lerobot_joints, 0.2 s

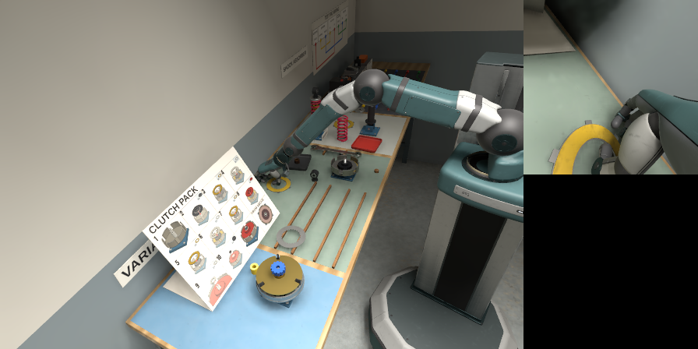R joints 78 68 71 1 -10, 219 -695 -4, -9 -8 -99, 34 -94 5, 16, tips 17 25 106, 17 69 108, 7 43 74. Torso joints 667. Base. Camera 947 62 809, -55 -60 -59, -66 74 -13
{"j1.pos": 77.8, "j2.pos": 68.2, "j3.pos": 70.9, "j4.pos": 0.6, "j5.pos": -9.7, "grip.pos": 17, "thumb_x.pos": 17.0, "thumb_y.pos": 25.0, "thumb_z.pos": 106.1, "index_x.pos": 17.3, "index_y.pos": 69.2, "index_z.pos": 107.6, "middle_x.pos": 6.5, "middle_y.pos": 43.5, "middle_z.pos": 74.1, "t1.pos": 667.4, "forward.pos": 0.0, "left.pos": 0.0, "turn_left.pos": 0.0}

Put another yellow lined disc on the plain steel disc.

{"j1.pos": 77.8, "j2.pos": 68.6, "j3.pos": 70.5, "j4.pos": 0.6, "j5.pos": -9.6, "grip.pos": 16, "thumb_x.pos": 17.0, "thumb_y.pos": 27.6, "thumb_z.pos": 106.2, "index_x.pos": 17.3, "index_y.pos": 66.7, "index_z.pos": 107.6, "middle_x.pos": 6.6, "middle_y.pos": 43.5, "middle_z.pos": 73.4, "t1.pos": 667.2, "forward.pos": -0.1, "left.pos": 0.0, "turn_left.pos": 0.0}
